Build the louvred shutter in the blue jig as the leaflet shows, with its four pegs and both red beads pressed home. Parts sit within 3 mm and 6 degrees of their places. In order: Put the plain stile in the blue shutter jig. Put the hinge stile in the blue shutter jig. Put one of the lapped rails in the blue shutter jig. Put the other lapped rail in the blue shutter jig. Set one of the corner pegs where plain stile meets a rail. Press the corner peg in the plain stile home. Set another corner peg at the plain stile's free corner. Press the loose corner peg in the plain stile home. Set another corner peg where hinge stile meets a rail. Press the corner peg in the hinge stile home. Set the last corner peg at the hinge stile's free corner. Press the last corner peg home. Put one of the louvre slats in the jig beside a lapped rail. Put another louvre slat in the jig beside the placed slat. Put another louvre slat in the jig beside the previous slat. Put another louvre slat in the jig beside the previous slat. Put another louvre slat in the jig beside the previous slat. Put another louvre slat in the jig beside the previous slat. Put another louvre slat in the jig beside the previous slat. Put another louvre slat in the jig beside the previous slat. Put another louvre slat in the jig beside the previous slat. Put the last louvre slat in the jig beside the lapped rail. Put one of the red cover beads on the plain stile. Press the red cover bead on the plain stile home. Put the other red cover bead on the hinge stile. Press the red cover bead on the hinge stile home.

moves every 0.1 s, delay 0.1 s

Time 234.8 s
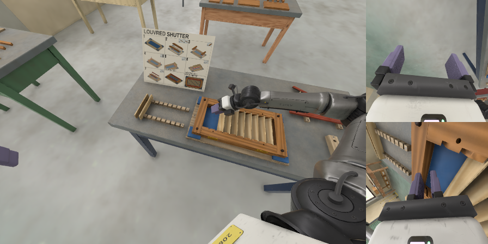C559 R537631344439577518579558518018e636574300 L385577262500600500584500554094e375543182 E467560

R463497503516473487500
R463498502515472487500
R463497502515472487500
R463497503514471487500
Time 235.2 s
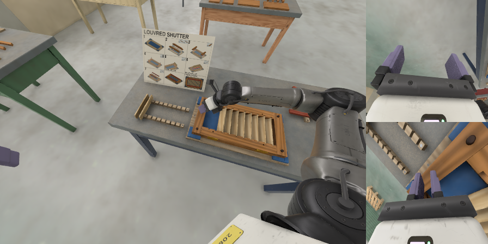C559 R522631345449585515573533560018e623582313 L385577262500600500584500554094e375543182 E467560

R463497503513471488500
R463497502511471488500
R464497502511470488500
R464497502510469488500
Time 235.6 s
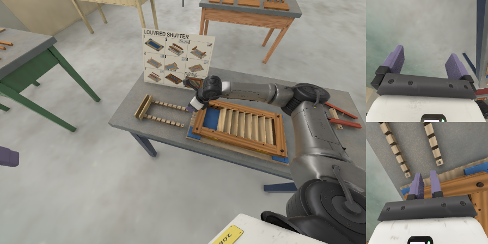C559 R506629347459590512544508590018e605586323 L385577262500600500584500554094e375543182 E467560

R464497502509469489500e453494517
R463497502508469489500e452492515
R463497503508469489500
R463497503507468490500
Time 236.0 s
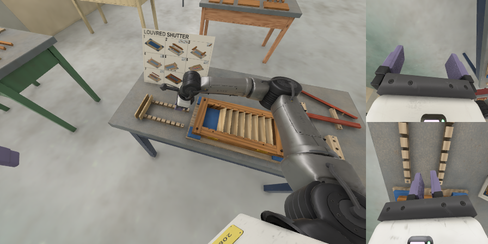C559 R491628348470595508500491600018e585585331 L385577262500600500584500554094e375543182 E467560

R464496502506468490500
R464496502505467490500
R463497502504467490500
R463497503503467491500
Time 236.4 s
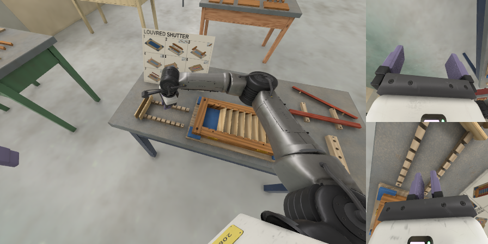C559 R476627349482598505453486587018e565582333 L385577262500600500584500554094e375543182 E467560

R463498503502467491500
R460500503501467492500
R457503502500469492500
R458509502500475494500
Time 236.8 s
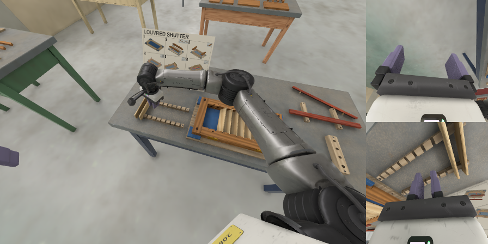C559 R459626350493600502417493555018e542579331 L385577262500600500584500554094e375543182 E467560

R462515502500483496500
R475518502500490498500
R487516501500496499500
R497510501
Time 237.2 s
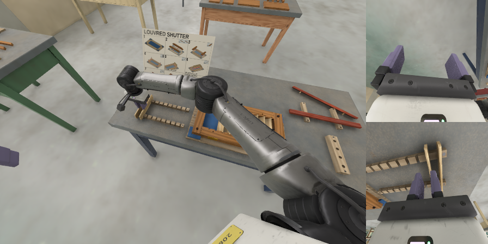C559 R444631351500600500404500530018e521580323 L384577262500600500584500554094e375543182 E467560

R500504501
hold
hold
hold
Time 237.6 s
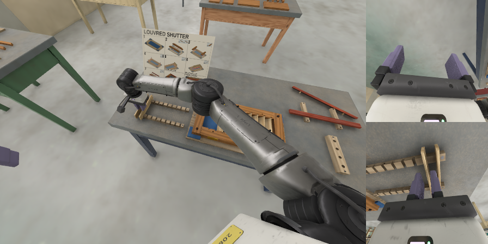C559 R443634351500600500404500529018e520581322 L385577262500600500584500554094e375543182 E467560

R500504500
R500508501
R500512501
R500514501
R501514501500500501500
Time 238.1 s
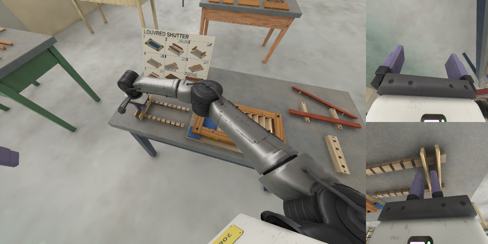C559 R443637352500600500404500529018e519582322 L385577262500600500584500554094e375543182 E467560

R501511501
R500506501
hold
hold
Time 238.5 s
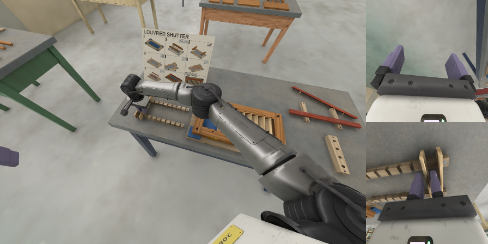C559 R443641352499600500404499529018e519585321 L385577262500600500584500554094e375543182 E467560

R501500500500500500482
R501500500
hold
hold
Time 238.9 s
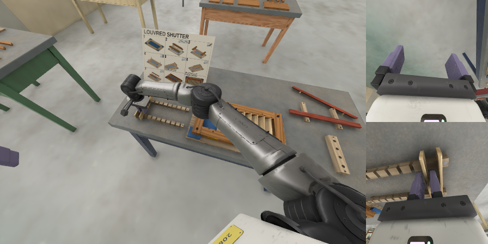C559 R444641352499600500404499529012e519585321 L385577262500600500584500554094e375543182 E467560

hold
hold
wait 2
R500493500
R500485500
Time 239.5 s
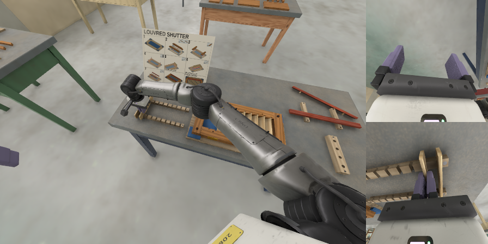C559 R443641352499600500404499529005e519585321 L385577262500600500584500554094e375543182 E467560

R503475500500501500500
R508469499500503500500
R520468498500508502500
R533471498501515503500
